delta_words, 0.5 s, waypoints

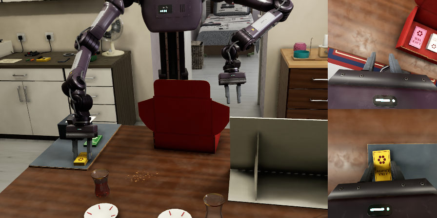R -348 631 1193, -4 94 -34, -99 0 12, 43. L 273 512 1410, 1 90 -44, -100 0 -2, 34. Base. Camera 658, -2 35 93, 100 5 0

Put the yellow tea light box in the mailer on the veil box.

R up 6 tipaway 0 close 3 L right 0 B500500500
